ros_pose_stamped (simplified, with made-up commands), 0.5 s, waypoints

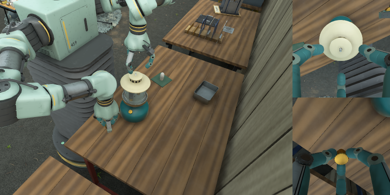R 402 -225 124, 0 0 -100, 97 23 0, 22, tips 0 -18 146, 16 9 147, -17 10 146. L 416 -25 313, 0 1 -100, 0 -100 -1, 73, tips 0 44 146, 39 -22 146, -39 -22 147. Base. Camera 707 -574 790, -26 63 -73, 88 46 7
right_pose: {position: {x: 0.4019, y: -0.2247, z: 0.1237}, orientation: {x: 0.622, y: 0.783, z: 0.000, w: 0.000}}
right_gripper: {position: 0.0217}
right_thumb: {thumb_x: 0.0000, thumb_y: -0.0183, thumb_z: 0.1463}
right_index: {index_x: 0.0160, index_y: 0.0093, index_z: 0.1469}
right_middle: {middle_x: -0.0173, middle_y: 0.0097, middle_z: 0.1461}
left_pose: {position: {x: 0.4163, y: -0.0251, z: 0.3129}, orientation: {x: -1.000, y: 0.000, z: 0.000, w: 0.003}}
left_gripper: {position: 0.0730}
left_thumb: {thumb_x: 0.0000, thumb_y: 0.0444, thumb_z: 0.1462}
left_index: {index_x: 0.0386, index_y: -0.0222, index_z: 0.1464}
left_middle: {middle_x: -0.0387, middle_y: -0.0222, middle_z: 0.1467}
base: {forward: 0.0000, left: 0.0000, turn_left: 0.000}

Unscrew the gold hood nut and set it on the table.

right_pose: {position: {x: 0.4010, y: -0.2277, z: 0.0282}, orientation: {x: 0.625, y: 0.781, z: 0.001, w: -0.001}}
right_gripper: {position: 0.0072}
right_thumb: {thumb_x: 0.0000, thumb_y: -0.0073, thumb_z: 0.1412}
right_index: {index_x: 0.0022, index_y: 0.0013, index_z: 0.1398}
right_middle: {middle_x: -0.0043, middle_y: 0.0027, middle_z: 0.1392}
left_pose: {position: {x: 0.4158, y: -0.0263, z: 0.3056}, orientation: {x: -1.000, y: 0.000, z: 0.001, w: 0.001}}
left_gripper: {position: 0.0733}
left_thumb: {thumb_x: 0.0000, thumb_y: 0.0446, thumb_z: 0.1462}
left_index: {index_x: 0.0392, index_y: -0.0221, index_z: 0.1465}
left_middle: {middle_x: -0.0390, middle_y: -0.0220, middle_z: 0.1465}
base: {forward: 0.0004, left: -0.0006, turn_left: -0.001}
